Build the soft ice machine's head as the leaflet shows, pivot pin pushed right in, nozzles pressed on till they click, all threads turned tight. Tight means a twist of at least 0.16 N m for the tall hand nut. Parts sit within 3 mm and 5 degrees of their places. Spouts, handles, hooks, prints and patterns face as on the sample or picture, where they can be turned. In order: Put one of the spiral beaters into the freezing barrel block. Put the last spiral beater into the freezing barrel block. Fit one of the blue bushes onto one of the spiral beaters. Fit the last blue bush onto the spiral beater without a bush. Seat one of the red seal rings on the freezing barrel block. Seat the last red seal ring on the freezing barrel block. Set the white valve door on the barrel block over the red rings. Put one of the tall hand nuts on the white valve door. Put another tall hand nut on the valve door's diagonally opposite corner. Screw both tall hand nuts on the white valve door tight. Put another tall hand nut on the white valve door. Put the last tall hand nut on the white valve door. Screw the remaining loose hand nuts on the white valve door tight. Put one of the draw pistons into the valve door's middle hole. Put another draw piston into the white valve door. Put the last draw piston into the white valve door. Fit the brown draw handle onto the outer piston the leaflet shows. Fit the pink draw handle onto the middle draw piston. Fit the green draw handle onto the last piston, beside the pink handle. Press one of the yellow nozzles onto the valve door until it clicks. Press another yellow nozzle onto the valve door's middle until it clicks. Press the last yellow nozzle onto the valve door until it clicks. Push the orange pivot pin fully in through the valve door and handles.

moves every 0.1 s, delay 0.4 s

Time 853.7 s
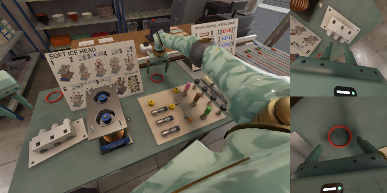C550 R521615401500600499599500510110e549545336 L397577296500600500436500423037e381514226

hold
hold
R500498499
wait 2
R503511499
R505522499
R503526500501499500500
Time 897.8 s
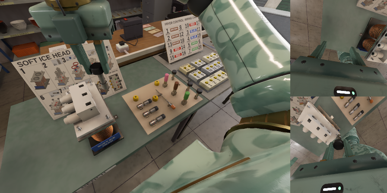C550 R466539300501600500600499505030e526505327 L389563270499600501584500555074e374516200

R479536483e476527495 Le500500500
R491544493500500501500e487535504
R498538499
R500526500 L501499500
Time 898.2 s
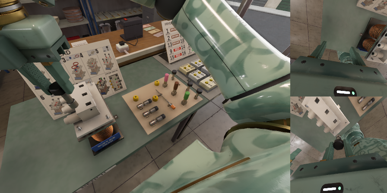C550 R450543286501600500600499505030e509507319 L389563270499600501584500555074e374516200

R500513499
hold
hold
hold
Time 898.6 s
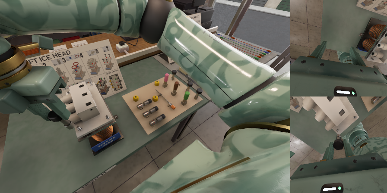C550 R446559282500600500600500505030e505518320 L389563270499600501584500555074e374516199

hold
R500501503
R500502506500501500500
R500503507
R500502507500501501500
R500501505
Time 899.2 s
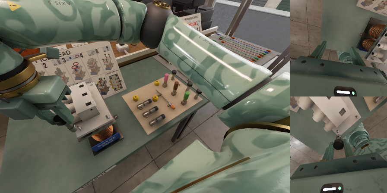C550 R446562282500600500600500505030e505520321 L389563270499600501584500555074e374516200

R500501503
R500504501
R500507500
R501507500
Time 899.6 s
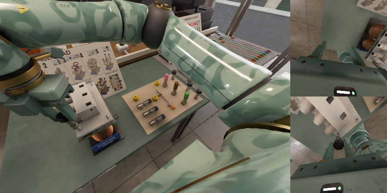C550 R446563285500600500600500504030e507521322 L389563270499600501584500555074e374516200

R501507500
R501509500
R500510500
hold
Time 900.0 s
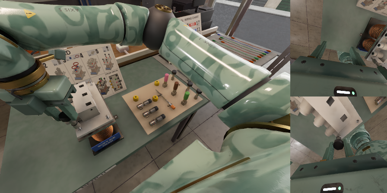C550 R446565286499600500600501503030e507522322 L389563270499600501584500555074e374516200

hold
hold
R500507500
R500505500
R500503500
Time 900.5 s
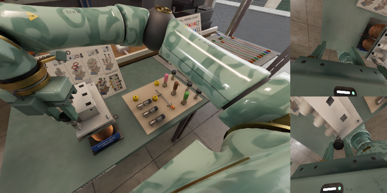C550 R445566287499600500600501503030e507522323 L389563271499600501584500555074e373517200

R500502500
R500502501
R501502500
R502501500
R502502499
hold
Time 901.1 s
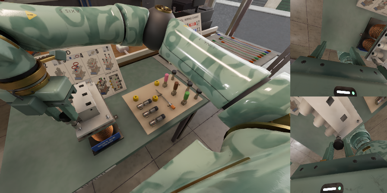C550 R446565286499600500600501503030e507522323 L389563270499600501584500555074e374516200

R501501498500500499500
R500502498
R499502498
hold
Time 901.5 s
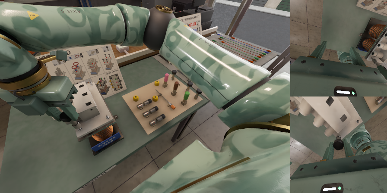C550 R446565286499600500600501503030e507522323 L389563270499600501584500555074e374516200

R500500500
R500500501
hold
R501501500
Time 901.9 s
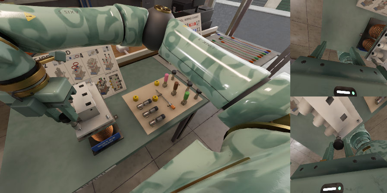C550 R446566286500600500600500503030e507522322 L389563270499600501584500555074e374516200

R501502499500500501500
R500502499
R500502500
R500502500
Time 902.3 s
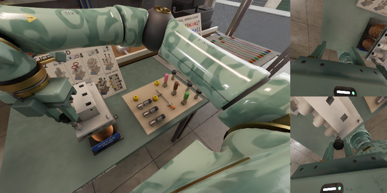C550 R445566286500600500600500503030e507523322 L389563270499600501584500555074e374516200

R500502500
R500502499500500501500
R500502499
R500502499
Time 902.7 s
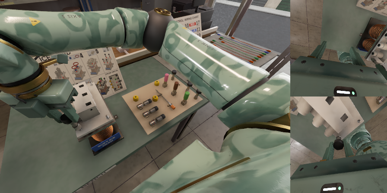C550 R445567286499600500600501503030e507524323 L389563270499600501584500555074e374516200

hold
R500503500500500500500
hold
R500502500500500499500
R501502500
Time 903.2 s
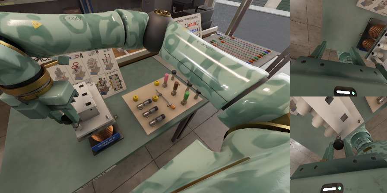C550 R445568286499600500600501503030e507524323 L389563270499600501584500555074e373516200

hold
R500500500500500500500
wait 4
R500499500
R500495500
R501491500500500500512
hold
hold
R501497499
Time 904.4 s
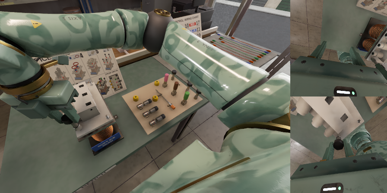C550 R446568286499600500600501503030e507524323 L389563270499600501584500555074e374516200

R500498499
R500488499
R503477502
R516478516500499500500
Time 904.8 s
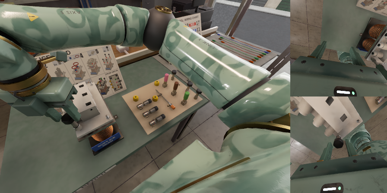C550 R446566286499600500600501503042e507523323 L389563270499600501584500555074e373516200

R529483531500498500508
R536486539500497500500
R536487539500497499500
R536488538500498499500
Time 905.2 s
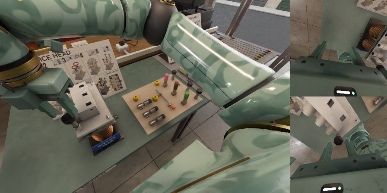C550 R447559287499600500600501503042e508519322 L389563270499600501584500555074e374516200

R535490538500497500500
R536494539500497499500
R537499539500497499500
R536506539
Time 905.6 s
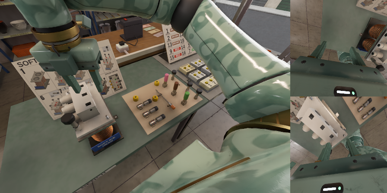C550 R464553306499600500600501508050e530513331 L389563270499600501584500555074e374516200

R535513538501498499500
R534518537501497499500
R533520536500497500500
R532522535500497500500
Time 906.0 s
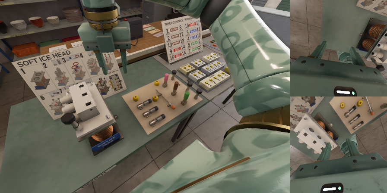C550 R478552321499600499599501512050e546513334 L389563270499600501584500555074e374516200

R532523535501497500500
R533522535501498500500
R532522535501498500500
R532522535500497499500
